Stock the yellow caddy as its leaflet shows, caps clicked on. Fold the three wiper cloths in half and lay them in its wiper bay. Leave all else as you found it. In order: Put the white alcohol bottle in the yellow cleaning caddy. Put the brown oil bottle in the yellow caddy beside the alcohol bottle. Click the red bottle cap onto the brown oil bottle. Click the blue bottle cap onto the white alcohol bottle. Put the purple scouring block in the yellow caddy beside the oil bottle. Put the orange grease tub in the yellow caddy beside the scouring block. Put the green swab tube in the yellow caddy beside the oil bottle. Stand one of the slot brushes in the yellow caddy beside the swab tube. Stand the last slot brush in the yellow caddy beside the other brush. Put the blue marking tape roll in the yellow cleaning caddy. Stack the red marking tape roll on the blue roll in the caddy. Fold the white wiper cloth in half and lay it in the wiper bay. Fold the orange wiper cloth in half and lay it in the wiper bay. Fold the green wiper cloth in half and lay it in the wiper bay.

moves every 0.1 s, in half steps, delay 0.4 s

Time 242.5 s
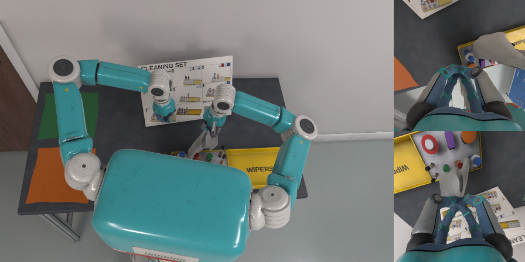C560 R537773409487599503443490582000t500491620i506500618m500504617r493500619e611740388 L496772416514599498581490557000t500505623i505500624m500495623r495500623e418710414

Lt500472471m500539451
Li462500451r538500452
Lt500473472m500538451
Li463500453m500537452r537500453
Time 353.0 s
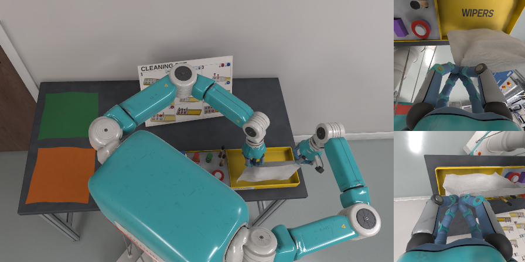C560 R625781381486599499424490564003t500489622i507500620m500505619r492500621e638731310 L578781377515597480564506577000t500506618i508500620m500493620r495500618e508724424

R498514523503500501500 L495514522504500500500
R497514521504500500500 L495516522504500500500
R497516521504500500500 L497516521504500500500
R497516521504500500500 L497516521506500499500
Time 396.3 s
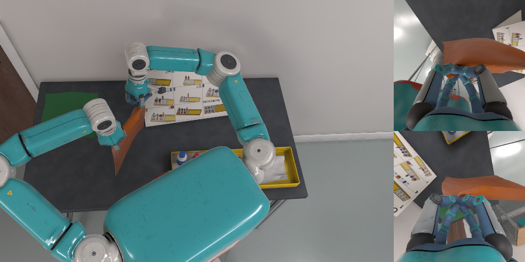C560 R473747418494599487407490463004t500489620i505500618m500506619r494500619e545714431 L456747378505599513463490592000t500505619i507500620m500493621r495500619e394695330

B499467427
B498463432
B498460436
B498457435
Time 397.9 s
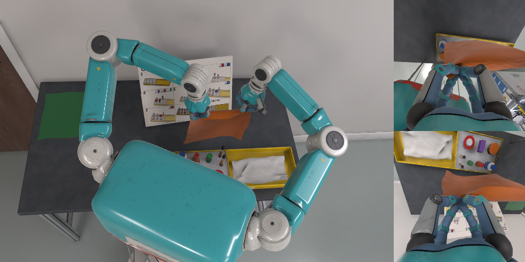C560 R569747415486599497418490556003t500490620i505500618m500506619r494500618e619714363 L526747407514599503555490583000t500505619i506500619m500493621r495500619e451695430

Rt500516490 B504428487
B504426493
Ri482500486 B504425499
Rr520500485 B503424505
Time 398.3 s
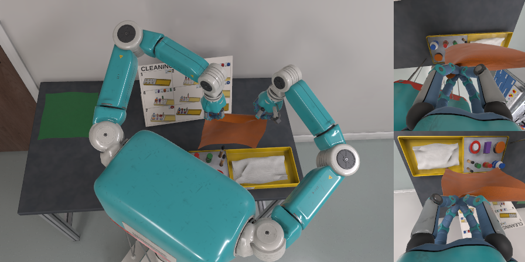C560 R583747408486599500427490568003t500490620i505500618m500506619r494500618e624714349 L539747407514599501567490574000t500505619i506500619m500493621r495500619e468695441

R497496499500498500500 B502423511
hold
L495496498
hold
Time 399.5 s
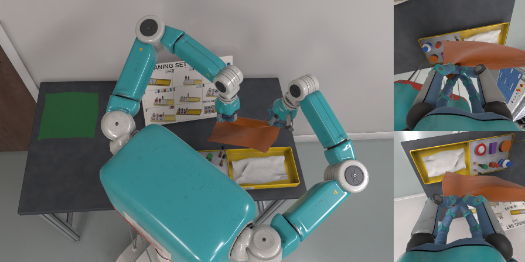C560 R593748403486599501434490575003t500490621i505500618m500506619r494500618e627714340 L549747406514599499574490566000t500505619i506500620m500493621r495500619e482695447

R498500505500498500500 L499500503
R484496512499496498500 L481498507500496500500
L485494501500496500500
R501496493500500500500 L502496495
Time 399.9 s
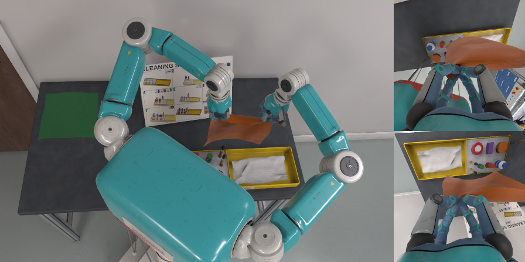C560 R588747405486599500431490572003t500490621i505500618m500506619r494500618e627714343 L544747406514599500571490569000t500505619i506500620m500493621r495500619e476695445

R508498494500502500500 L507498497500502500500
R503498496500502500500 L502498499
R500496496 L499496498
R502496495500502500500 L500496496500502500500
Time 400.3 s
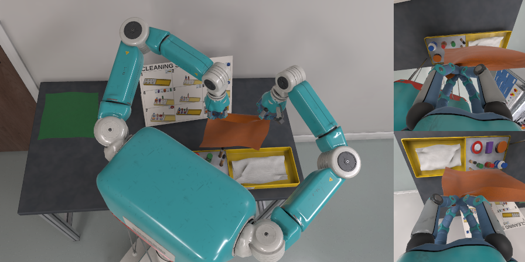C560 R584747409486599499427491568003t500490621i505500618m500506619r495500618e625714348 L540747407514599500568490573000t500505619i506500620m500493621r495500619e472695444

R503498496
hold
L499498498
hold
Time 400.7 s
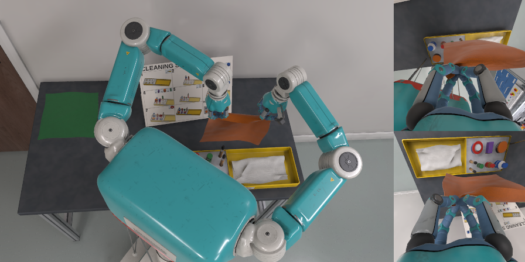C560 R585747408486599499428491569003t500490621i505500618m500506619r494500618e626714348 L541747407514599500568490572000t500505619i506500620m500493621r495500619e472695443

hold
hold
hold
hold
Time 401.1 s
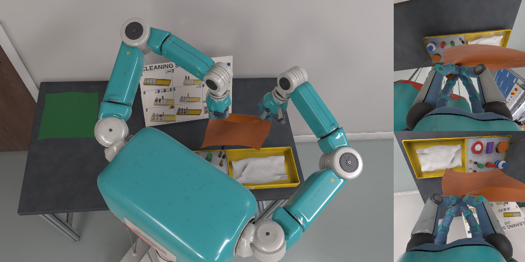C560 R586747408486599499428491569003t500490621i505500618m500506619r494500618e626714348 L542747407514599500569490572000t500505619i506500620m500493621r495500619e472695443

hold
hold
hold
hold
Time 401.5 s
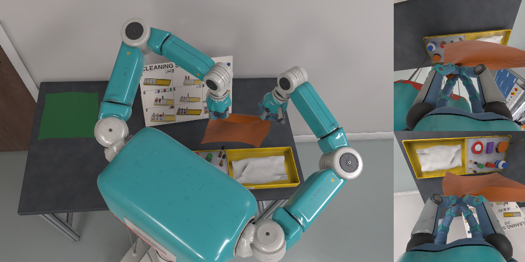C560 R586747408486599499428491569003t500490621i505500618m500506619r494500618e626714348 L542747407514599500569490572000t500505619i506500620m500493621r495500619e472695443

hold
hold
hold
hold
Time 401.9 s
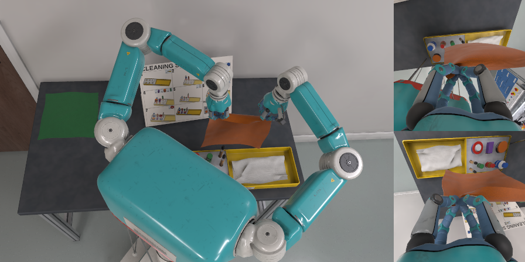C560 R586747408486599499428491569003t500490621i505500618m500506619r494500618e626714348 L542747407514599500569490572000t500505619i506500620m500493621r495500619e472695443

hold
hold
hold
hold
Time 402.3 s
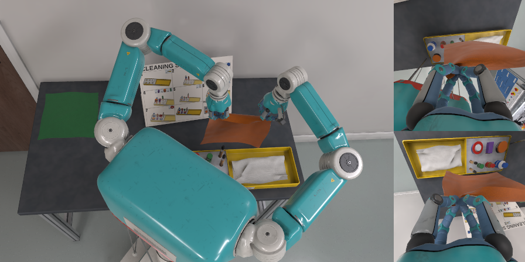C560 R586747408486599499428491569003t500490621i505500618m500506619r494500618e626714348 L542747407514599500569490572000t500505619i506500620m500493621r495500619e472695443

R508498494 L506498495
R517498489 L517498489
R531498485501498502500 L530498483500498500500
R539498484 L537498480497498499500
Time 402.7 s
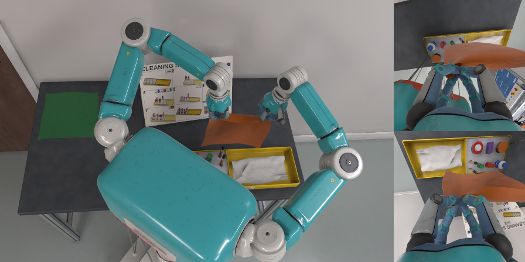C560 R586747408486599499428491569003t500490621i505500618m500506619r494500618e626714348 L542747407514599500569490572000t500505619i506500620m500493621r495500619e472695443

R540498483500498500500 L541498478497498499500
R540498483e521490470 L539498479498496501500
R540498481500498500500e520480468 L538500477498496501500
R540498481500496500500e517486472 L540500476497498499500
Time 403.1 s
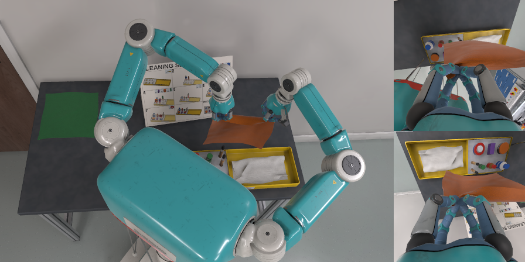C560 R590747406486599499428490569003t500490621i505500618m500506619r494500618e628715345 L546747405514599500568490572000t500505619i506500620m500493621r495500619e477695442

R540498483 L541498478497498499500
R540498483500498500500 L539498479
R540498483 L539498479498498501500
R540498483500498500500 L539498479497498499500
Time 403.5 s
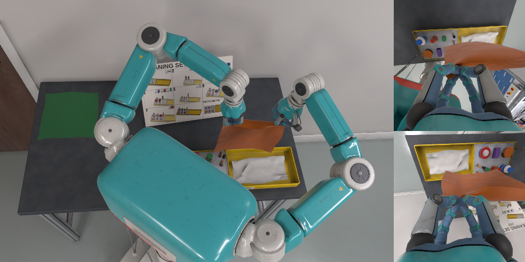C560 R599748403486599499427490568003t500490621i505500618m500506619r495500618e633713339 L555748401514599498567492574000t500505619i506500620m500493621r495500619e486695439

R540498483 L539498479497498499500
R540498483502498499500 L539500479
R540502481 L540500476500496500500
R540506481500498500500 L538502477497496499500
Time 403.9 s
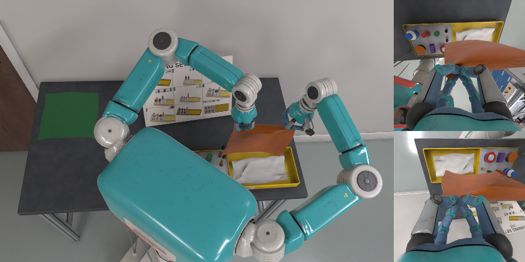C560 R608748399485599499426490566003t500490621i505500618m500506619r495500618e636713333 L564748397513599497566494575000t500505619i506500620m500493621r495500619e495696435

R531514481 L530514479495498498500
R520526481499498498500 L522526481493500499500
R511534481 L513534480493500499500
R507538481500500500500 L507538481493500499500
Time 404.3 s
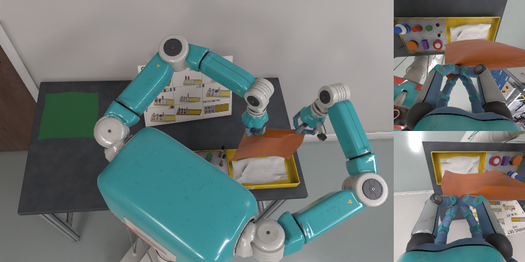C560 R617748395486599500425489565003t500490621i505500618m500506619r495500618e640714328 L573748392514599496564494576000t500505619i506500620m500493621r495500619e503697429

R503538483 L502540481493500499500
R501538484 L501540484493500499500
R501538484 L503540483493500499500
R503538483e507514479 L503538483493500499500
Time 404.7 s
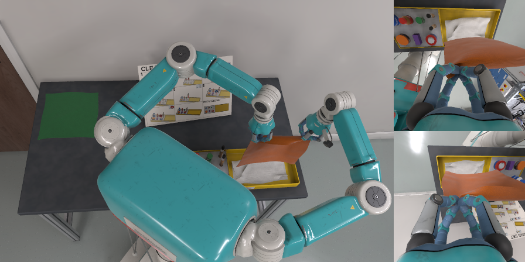C560 R623754392486599499424490564003t500490621i505500618m500506619r495500618e642717323 L579754388514599491564498577000t500505619i506500619m500493621r495500619e508701427

R503530488e506510484 L502530486
R500520491e504508489 L500520491497500499500
R497508495 L499510494497500499500
R498502496
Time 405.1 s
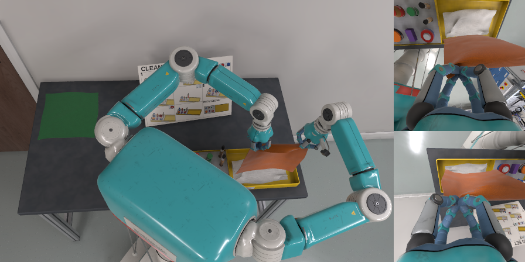C560 R623763388486599499424490565003t500490621i505500618m500506619r495500618e644722319 L580763385515598486564502577000t500505619i506500620m500493621r495500619e510707428

hold
hold
hold
hold
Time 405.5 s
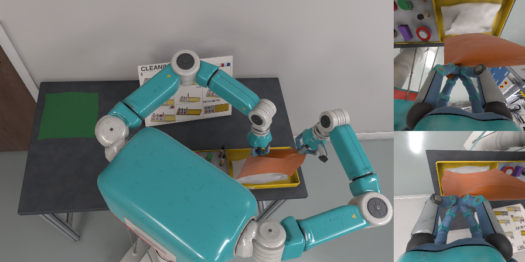C560 R624769386486599499424490565003t500490621i505500618m500506619r495500618e645724317 L580769382515597483564504577000t500505619i506500620m500493621r495500619e510711428

hold
hold
hold
hold
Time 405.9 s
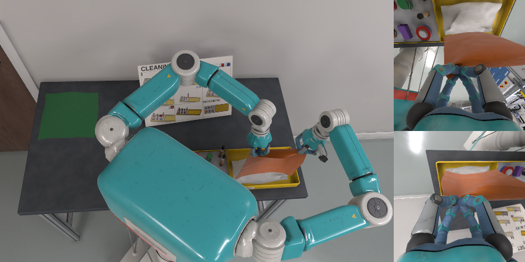C560 R624769386486599499424490565003t500490621i505500618m500506619r495500618e645724317 L580769382515597482564504577000t500505619i506500620m500493621r495500619e510711428

hold
hold
R499504498 L499504498
R501512497 L499510498
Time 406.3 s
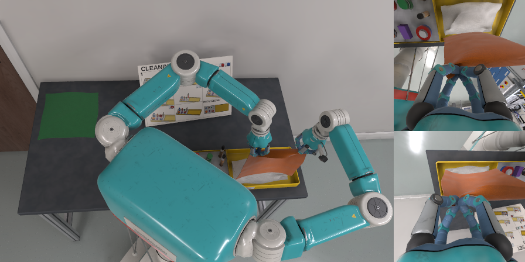C560 R624769386486599499424490565003t500490621i505500618m500506619r495500618e645724317 L580769382515597482564504577000t500505619i506500620m500493621r495500619e510711428

R501520497 L499520498
R502524499 L499526498
R502526499 L499528498
R501528497 L499528498
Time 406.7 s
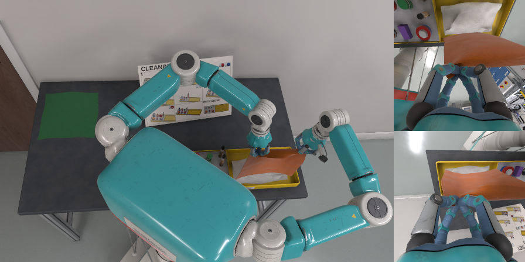C560 R624769386486599499424490565003t500490621i505500618m500506619r495500618e645724317 L580769382515597483564504577000t500505619i506500620m500493621r495500619e510711428

R502528499 L500526500
R501526502 L499526503
R500522509 L498524510
R499520516503500501500 L497520517503500501500
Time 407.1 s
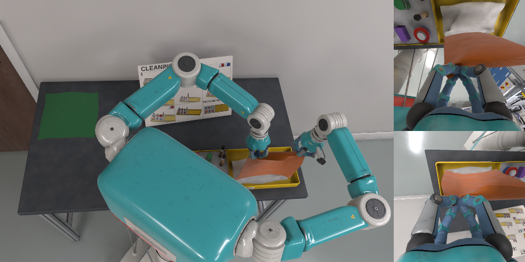C560 R624775386486599499424490565003t500490621i505500618m500506619r495500618e645727316 L580775382515597482564504577000t500505619i506500620m500493621r495500619e511714428

R497518521 L497516521504498500500
R498514523 L497516521504500500500
R498514523502500499500 L495516522504500500500
R495514522504500500500 L495514522504500500500
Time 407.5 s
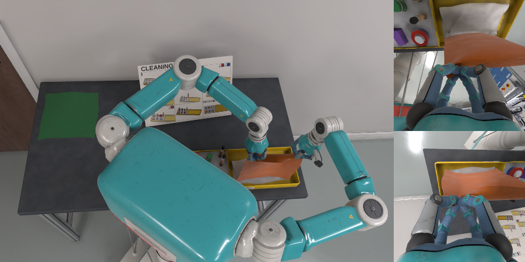C560 R625781387486599499424490565003t500490621i505500618m500506619r495500618e645730317 L581781383515597482564504577000t500505619i506500620m500493621r495500619e511718429

R496516520504500500500 L497516521504500500500
R498516519504500500500 L497518521504500500500
R497518521506500499500 L497516521504500500500
R497518521506500499500 L496516520504500500500
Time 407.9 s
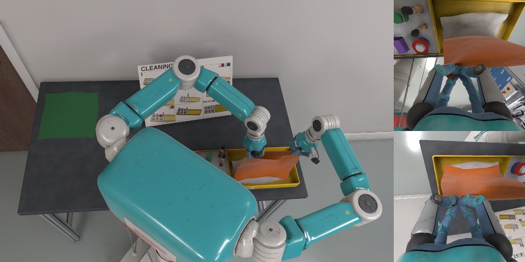C560 R624786393485599500424489564003t500490621i505500618m500506619r495500618e643733321 L580786389515598486564502577000t500505619i506500620m500493621r495500619e510719430

R498516519504500500500 L496518520504500500500
R496516520504500500500 L496518520504500500500
R497518521504500500500 L496516520504500500500
R497518521504500500500 L497516521504500500500
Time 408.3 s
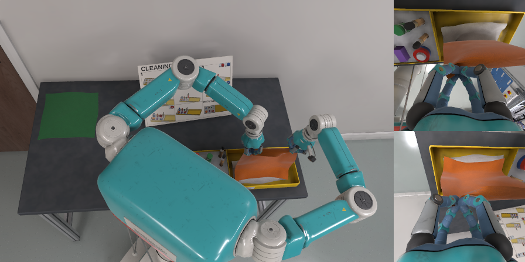C560 R624790398485599504424486564003t500490621i505500618m500506619r495500618e642735324 L580790394515598489564499577000t500505619i506500620m500493621r495500619e509721431

R496518520504500500500 L497518521505500502500
R496518520504500500500 L496520520505500502500
R498518519506500499500 L497520517504500500500
R498518519506500499500 L497518517
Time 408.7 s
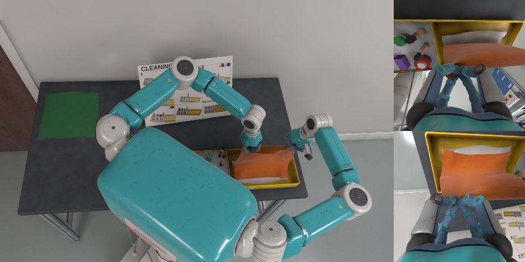C560 R623794403485599507424484563003t500490621i505500618m500506619r495500618e640738328 L579794399515599492564497577000t500505619i506500619m500493621r495500619e508723432

R496518520505500502500 L498518519503500501500
R498518519505500502500 L496520520504500500500
R497518517506500499500 L497520517
R497520517506500499500 L497520517504500498500
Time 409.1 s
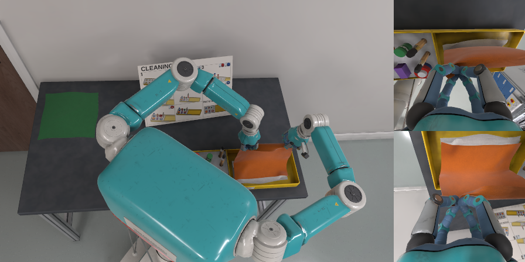C560 R623799407485598510424482563003t500490621i505500618m500506619r495500618e638741330 L579799403514599495564495577000t500505619i506500619m500493621r495500619e508725432

R498520519504500500500 L498520519504500500500
R498518519504500500500 L496520520
R498518519504500500500e489506514 L497518517503500501500
R495518518504500500500 L497518517504500500500
